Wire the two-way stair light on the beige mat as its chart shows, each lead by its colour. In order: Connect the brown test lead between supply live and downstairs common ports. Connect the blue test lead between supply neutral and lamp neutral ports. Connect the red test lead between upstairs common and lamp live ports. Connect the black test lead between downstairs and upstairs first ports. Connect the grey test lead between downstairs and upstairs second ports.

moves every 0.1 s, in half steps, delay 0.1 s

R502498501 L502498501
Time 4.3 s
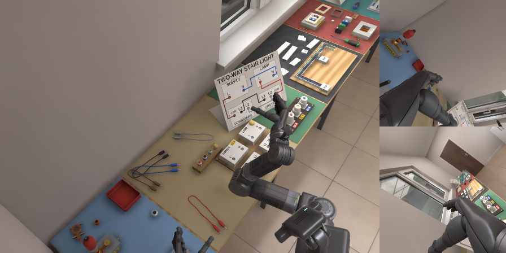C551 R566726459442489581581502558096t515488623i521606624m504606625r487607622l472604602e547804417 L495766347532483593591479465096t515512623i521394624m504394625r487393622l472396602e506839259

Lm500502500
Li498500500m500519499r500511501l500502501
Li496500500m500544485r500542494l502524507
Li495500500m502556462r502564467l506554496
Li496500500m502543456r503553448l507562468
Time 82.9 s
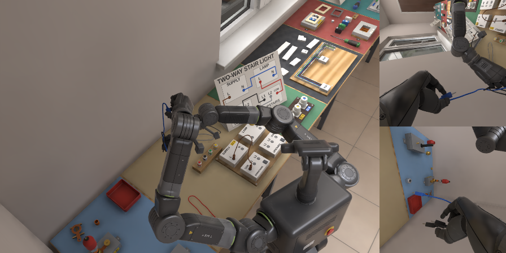C551 R469772446430565529461500408012t515528625i515566626m506544574r490540566l479539560e585757463 L477708435435557550439500421001t517465625i516443626m507455563r490457556l478458551e475736347

Rt500506499i501493499
Ri500494500
Rt500502500
Rt500505498i500495498r500500499l500500499
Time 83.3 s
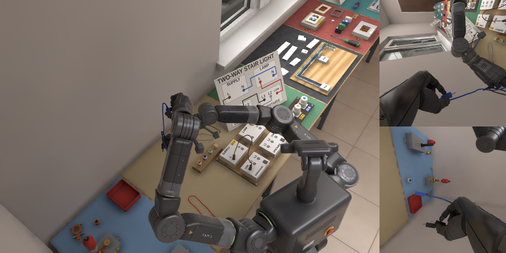C551 R469772446430565529461500408000t515535624i516557626m506544574r490540566l479539560e585757463 L477708435435557550439500421001t517465625i516443626m507455563r490457556l478458551e476736347

Rt501509497i502491496m500500497r500500497l501501498
Rt500503501i501495500m500500501r500500499l501500500
Rt500501500i500497500m500500501
Rt500508497i501490496m500500499r500500499l500500499
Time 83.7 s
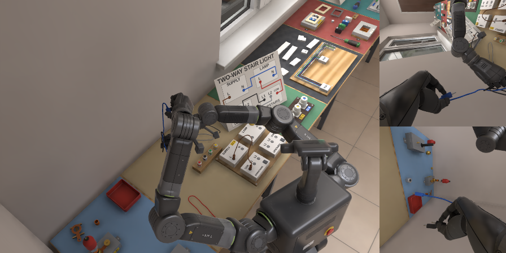C551 R469772446430565529461500408000t516539623i517554625m506544573r490540565l479539558e585757463 L477708435435557550439500421001t517465625i516443626m507455563r490457556l478458551e476736347

Rt501517494i503482493m500500497r500500497l500500497
Rt501513496i502488495l501500497
Rm500500497r500500497l501501497
Rt501512496i502487495m500500497r500500497
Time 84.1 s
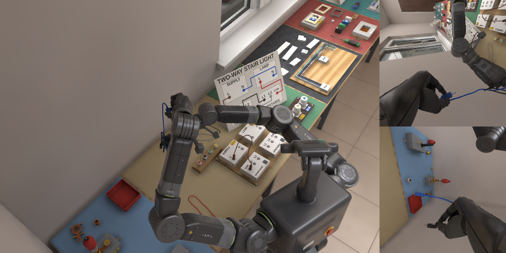C551 R469772446430565529461500408000t515541623i517551625m506544571r490540563l479539557e585757463 L477708435435557550439500421001t517465625i516443626m507455563r490457556l478458551e475736347

Rt502514495i503485494m500500497l500500498
R504496499501500502500m500500498r500500498l500500498
R505498497505502512500t501505497i501494497m500500501r500500501l501500500e513496512
R507500496509504519500t500492500i499509500m500500504r500500502l501499502
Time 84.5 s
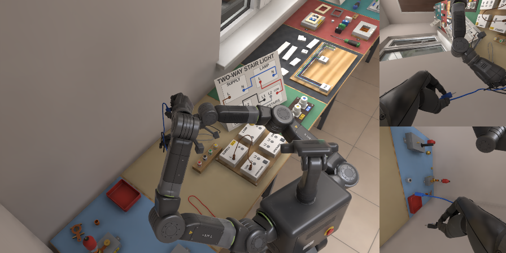C551 R469772446429564530461500408000t515541624i517551625m506544568r490540560l479540554e585757463 L477708435435557550439500421001t517465625i516443626m507455563r490457556l478458551e475736347

R508502494510504524500t500484501i498521501m500500506r500501505l500499506
R509498492511504526500i498518500
R509500492511504526500t500489501i499512500r500501503l500500503e525480514
R508500494513504527500r500500502
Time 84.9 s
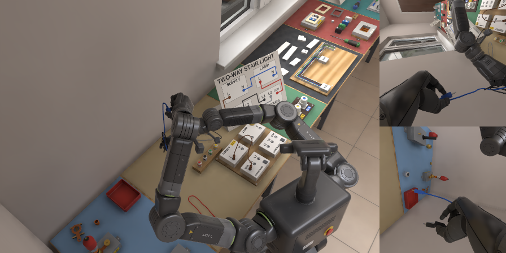C551 R469772446422552535459500409011t515529624i515566626m506544574r490541564l479539559e590756468 L477708435435557550439500421001t517465625i516443626m507455563r490457556l478458551e476736347

R506500493513504527500e520470502
R507504492510502522500e511480499
R506500493506500514500
hold
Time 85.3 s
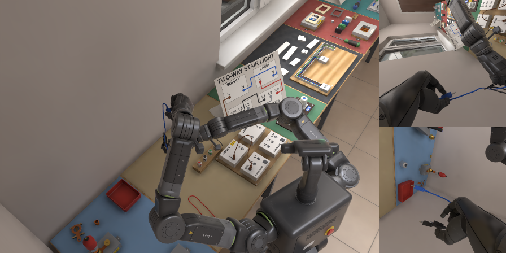C551 R470772444416535541456500410017t515525625i515569625m506544574r490541566l479539559e595750468 L477708435435557550439500420001t517465625i516443626m507455563r490457556l478458551e475736347

hold
hold
hold
hold
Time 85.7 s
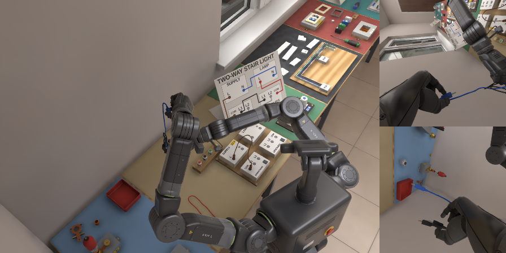C551 R470772444415532541457500410017t515524625i515569625m506544574r490541566l479539559e595749468 L477708435435557550439500421001t517465625i516443626m507455563r490457556l478458551e476736347

hold
hold
hold
hold
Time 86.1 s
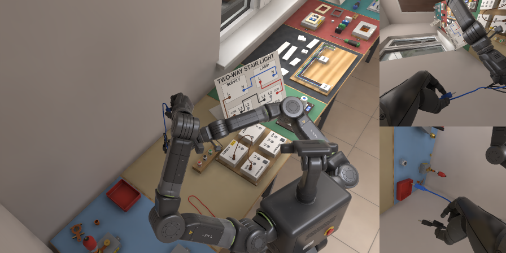C551 R470772444415532541457500410017t515524625i515569625m506544574r490541566l479539559e595749468 L477708435435557550439500421001t517465625i516443626m507455563r490457556l478458551e476736347

hold
hold
hold
hold
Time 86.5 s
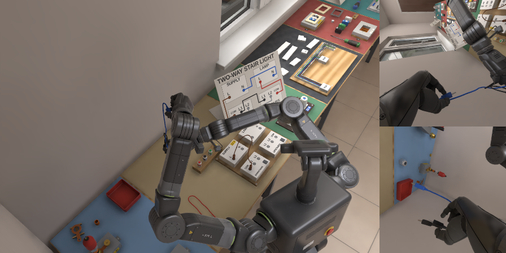C551 R470772444415532541457500410017t515524625i515569625m506544574r490541566l479539559e595749468 L477708435435557550439500421001t517465625i516443626m507455563r490457556l478458551e475736347

R503498505t500507500i500495500
R503498511e496518507
R503498511
Rt500505500i500495500
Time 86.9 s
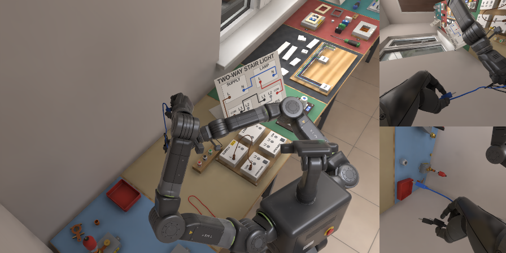C551 R470772446415532541457500410010t515530625i515565625m506544574r490541566l479539559e595750469 L477708435435557550439500421001t517465625i516443626m507455563r490457556l478458551e476736347

Rt500505500i500495500
Ri500495500
Rt500505500i501495500
Rt500505500i501495500
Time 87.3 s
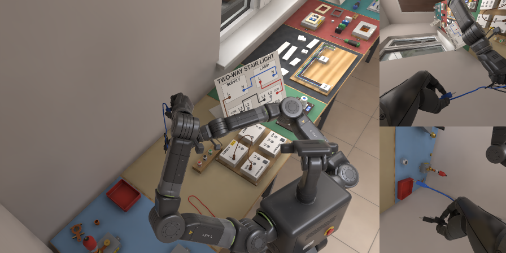C551 R470772446415532541457500410003t515535625i515561626m506544574r490541566l479539559e595751470 L477708435435557550439500421001t517465625i516443626m507455563r490457556l478458551e475736347

Rt500504499i500496499
Rt501510496i501490496m500500498r500500498l500501498
Rt502516493i503484493m500500497r500500497l500500497
Rt502518493i503483493l501500497
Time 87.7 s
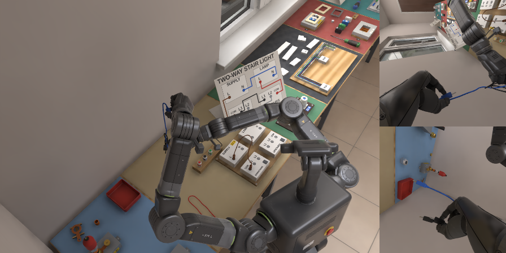C551 R470772446415532541457500410000t515536625i516558625m506544573r490541565l479539558e595751470 L477708435435557550439500421001t517465625i516443626m507455563r490457556l478458551e475736347

Rt502518493m500500497r500500497l501500497
Rm500500497r500500497
Rm500500497l500500498
Rm500500497r499500497l500500498
